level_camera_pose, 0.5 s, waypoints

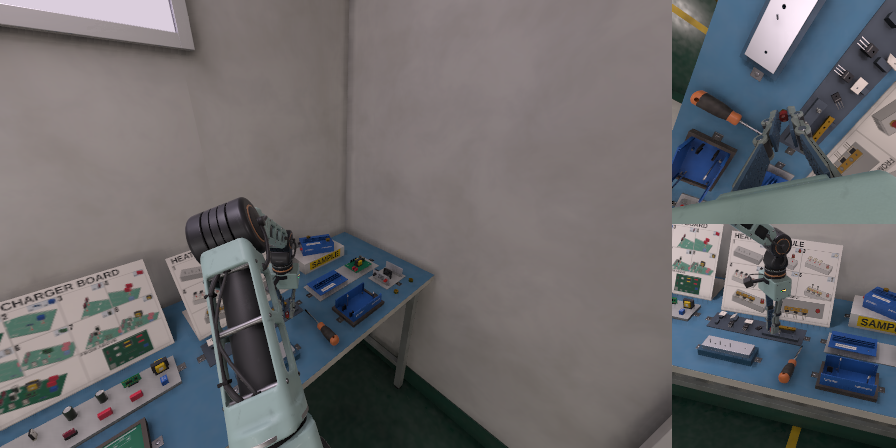R -167 630 639, -1 100 2, -100 -1 -2, 14. Base. Camera 1569, 0 42 91, 100 0 0
R458657410499600502400499498014 B500500500

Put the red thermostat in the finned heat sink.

R459657400499600501446500416000
